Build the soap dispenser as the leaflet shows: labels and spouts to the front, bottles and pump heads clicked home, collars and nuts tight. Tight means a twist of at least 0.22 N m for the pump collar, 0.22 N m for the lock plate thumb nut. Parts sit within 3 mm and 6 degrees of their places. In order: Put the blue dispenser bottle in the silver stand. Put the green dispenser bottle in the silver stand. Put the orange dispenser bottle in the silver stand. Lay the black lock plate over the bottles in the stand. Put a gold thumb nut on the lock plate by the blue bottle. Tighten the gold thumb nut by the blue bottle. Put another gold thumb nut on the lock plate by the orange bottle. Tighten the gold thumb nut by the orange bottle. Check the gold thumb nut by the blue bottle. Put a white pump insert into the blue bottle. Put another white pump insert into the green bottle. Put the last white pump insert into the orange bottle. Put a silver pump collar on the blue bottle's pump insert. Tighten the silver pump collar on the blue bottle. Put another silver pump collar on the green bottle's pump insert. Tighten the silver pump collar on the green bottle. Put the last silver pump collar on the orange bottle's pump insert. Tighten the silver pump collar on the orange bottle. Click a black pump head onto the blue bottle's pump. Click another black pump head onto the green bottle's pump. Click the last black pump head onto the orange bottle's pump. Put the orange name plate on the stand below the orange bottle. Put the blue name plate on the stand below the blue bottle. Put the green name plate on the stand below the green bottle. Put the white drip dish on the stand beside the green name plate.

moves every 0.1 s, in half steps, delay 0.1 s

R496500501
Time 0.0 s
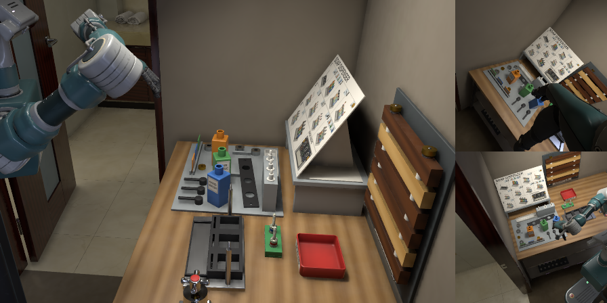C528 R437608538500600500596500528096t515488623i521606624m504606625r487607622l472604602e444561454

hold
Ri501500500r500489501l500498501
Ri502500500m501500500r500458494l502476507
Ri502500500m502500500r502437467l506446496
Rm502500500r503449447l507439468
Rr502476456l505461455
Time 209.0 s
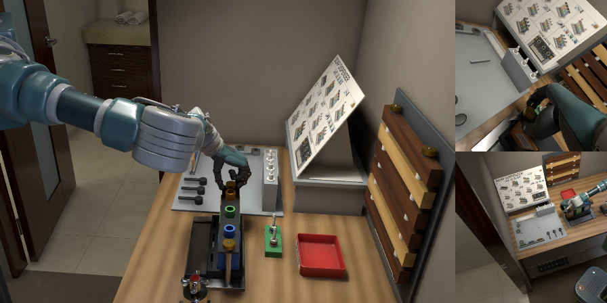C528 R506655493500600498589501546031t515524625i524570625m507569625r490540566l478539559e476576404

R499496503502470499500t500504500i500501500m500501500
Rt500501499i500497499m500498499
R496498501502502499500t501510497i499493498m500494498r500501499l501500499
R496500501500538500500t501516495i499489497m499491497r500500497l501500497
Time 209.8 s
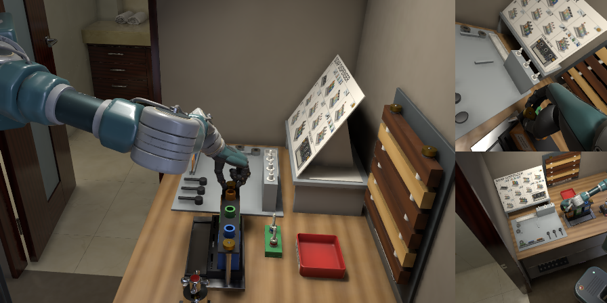C528 R506655493499600500595501531019t514530624i524563625m506566625r491540563l479539557e477578406

R496500501499614498500t503517494i498491497m500491496l500500498e508534595
R496500501497614499500t501507498i499497499m500496499l500500501
R496498501498610501500t500499500i500501500m500501500r500500501
R496498501498576501500t500499500i500502500m500502500
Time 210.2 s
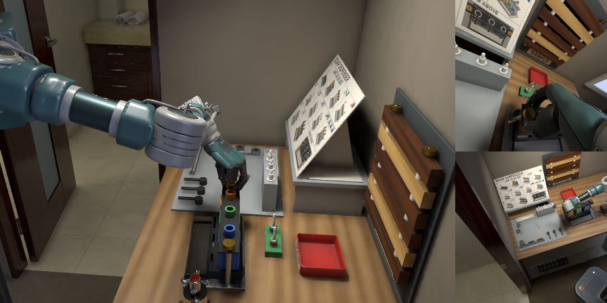C528 R507655493500600500581500441020t514530624i524564625m506565625r491540561l479539555e478588429

Rt500498500i500502500m500502500r500500501
Rt500498500i500502500m500502500
R496498500500498500500t500496500i500505500m500504500
R496500501500464500500t501495501i499506500r500500502l500500502e506482476
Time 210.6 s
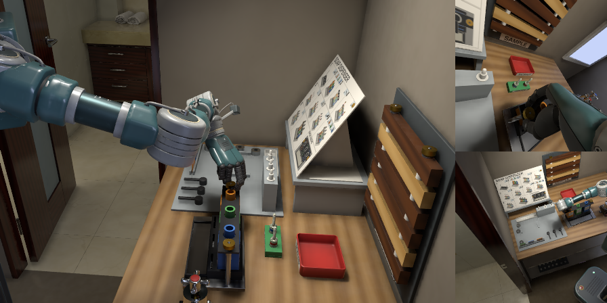C528 R506655493500600500565500424025t514528624i525566625m506568626r491540562l479539556e477589432

R499500503500418500500i499504500
R499498498500394500500r499500503
R497498497500388500500l500500502e499460408
R496498500500388500500
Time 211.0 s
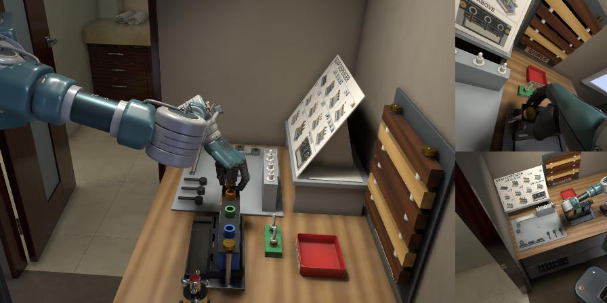C528 R507655493499600499593500464034t515523625i524572625m506571625r491540564l479539558e478584421

R496498501500388500500t500504500i500498500m500498500r500501501
R496498501500386500500t500507500i500495500m500495500e484464425
R498498501503390501500i500495500m500495500e490450444
R500498500503426501500t500506500i500495500m500495500
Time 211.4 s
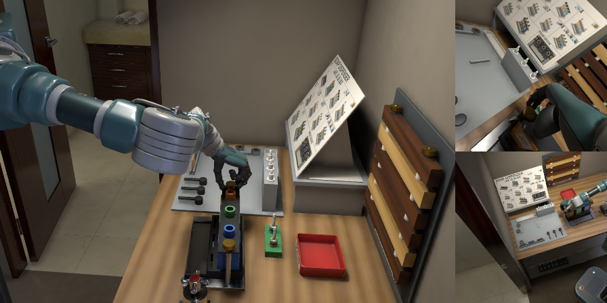C528 R506655492499600498589501546029t515526625i524570625m506569625r490540566l479539560e476576404

R500498500502470499500i500495500m500499500
Rt500506498i500497499m500497499
R496500501502502499500t501515495i499494498m500494497r500500498l500500498
R496500501500536500500t502520493i499492497m500491496r500500497l501500497
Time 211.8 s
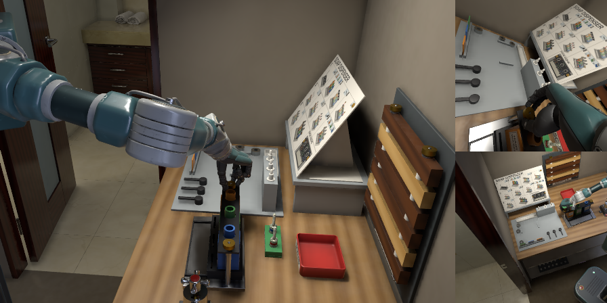C528 R506655492499600499569501572021t515530625i524566625m506566625r490540566l479539560e475572400

R496498501500582500500t502520493i498491497m500491496
R499498503499608498500t502520493i498490497m500490496r500500497l501501497e511544558
R499498503499614498500t503520493r500500497
R499498503499614498500l500500498e514532587
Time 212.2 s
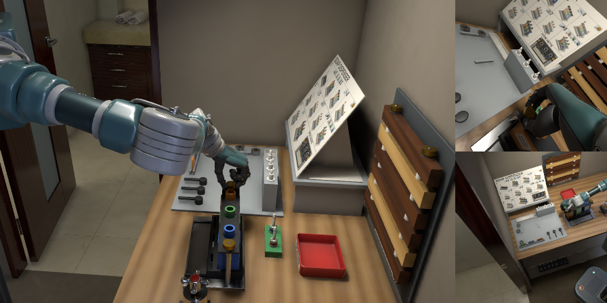C528 R506655493499600499595501531019t515531624i524565625m506565625r490540562l479540556e477578406

R499498503499614498500t503518494i499491498m500492497r500500498l500500498
R499498503499614498500t501507498i499496499m500496499r500501500l500500499
R498498501499610498500t500499500i500501500m500501500r500500501l500500501e495536588
R498498501498576501500
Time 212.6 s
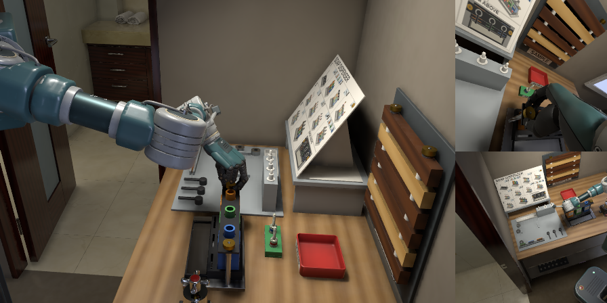C528 R506655493500600500587500450019t514531624i524565625m506566625r490540560l479540554e478586425

R496498501498532501500t501499500i500502500m500502500
Rt501498500i500502500m500502500
Rt501495500i500505500m500504500r500500501
Rt501493500r500500502l500500502
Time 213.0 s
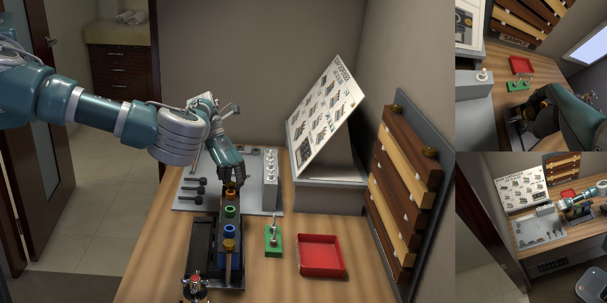C528 R506655493500600500565500424024t514528624i524567625m506568625r490540561l479540555e478589432

Rt501495500i499502500
Rr500500502
R499498503r500500502l500500502
Rr500500502
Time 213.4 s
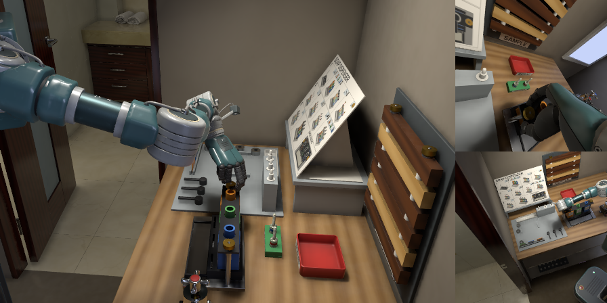C528 R506655493500600499565500424034t515522624i523571625m506571625r490540564l478540558e478589432

Rr500500502
hold
Rl501499501
R498500501500482500500
R498500501500440500500
R497498499500404500500e507468427
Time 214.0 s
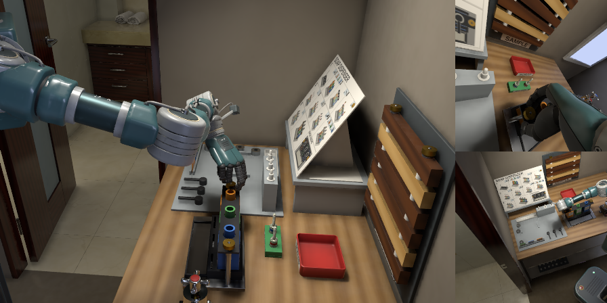C528 R507655493500600500569500427034t515522624i523571625m506571625r490540566l479539560e478589431

R497498497500390500500
R496498500500388500500e498458409
R496498501500388500500
R496498501500388500500t500504500m500496500
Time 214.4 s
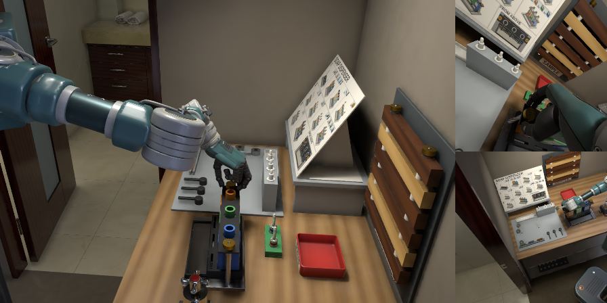C528 R507655493500600499600500495034t515522624i523571625m506571625r490540566l479539560e478581414

R497500499503390501500t500505500m500495500e485464433
R497498499503406501500e494452462
R498498501502446499500t500504500m500496500
Rt500503500m500495500
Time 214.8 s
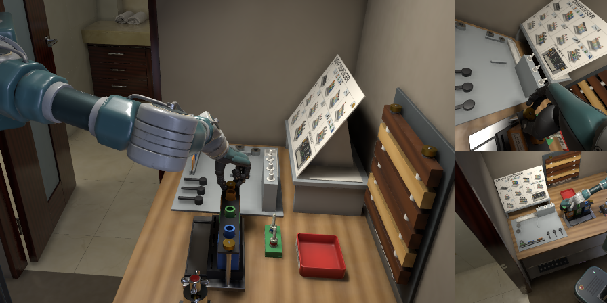C528 R506655493500600499571501571027t515527624i523571625m506567625r490540566l479539560e476572401

Rt500501500m500499500
R498498501500514500500t501508498i500496500m500498499r500500499l500500499
R498500501500556500500t501513497i500494499m500496498r500500497l500500497
R497500503500594500500t501512497l501500497
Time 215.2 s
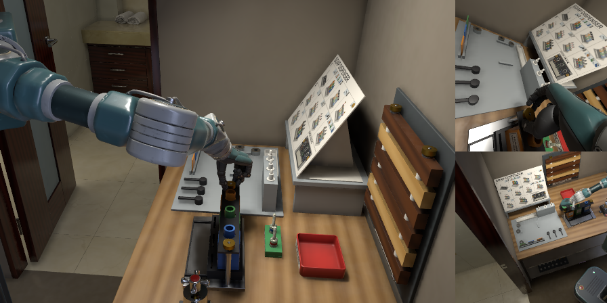C528 R506655493500600499571501570025t515527624i523570625m506565625r490540566l479539559e476572401

R498498505502610499500t502512497i500496499m500495498r500500497
R498498507501614497500t503513496m500494497r500500497l501501497e513538580
R498498507499614498500t504516495i499496499m500493497
R500498506499614498500t503510497i499497499m500495498l500500499
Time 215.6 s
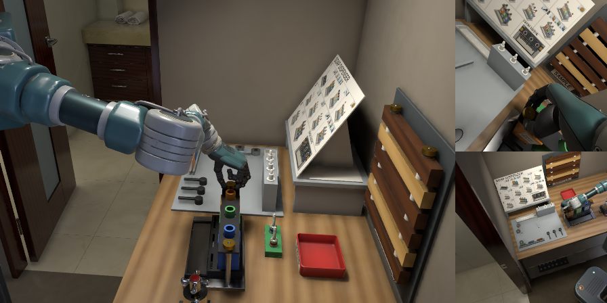C528 R506655493499600500600501492020t513530624i524566625m506564625r491540561l480539555e478583417

R500498504499614498500t501502500i500499500m500499500r500500501l500499501e499534594
R500498504497600499500t501499500i500501500m500501500r500500502
R498498505497558499500t501498500i500502500m500501500l500500502
Rt501498500i500503500m500501500
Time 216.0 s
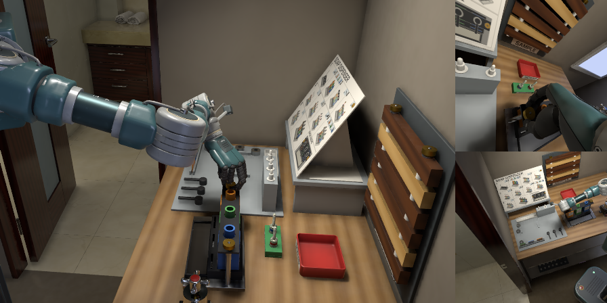C528 R507655493500600500572500430022t512528624i523566625m506566625r491540562l479539556e478588431

R496498500500504500500t500497500i500504500m500501500
R496498500500488500500t500497500m500502499
R496498501500444500500i501500500
R498498501500406500500i500499500m500501500e507468429
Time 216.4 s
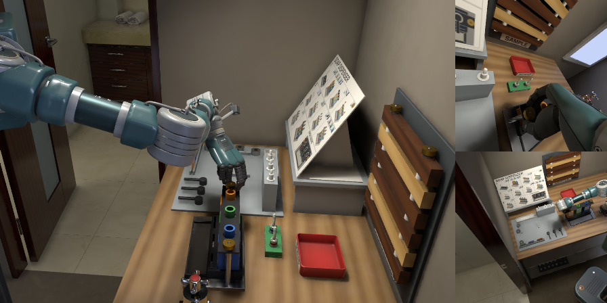C528 R507655494500600499572500430029t513525624i523570624m506569625r491540563l479539557e478588429

R497498497500390500500
R497498499500388500500t500499500m500501500e498460409
R498500501500388500500t501498500i500501500m500502500r500500502l500500501
R498498501500388500500t502503501i500499501m500497501r499500503l500500503
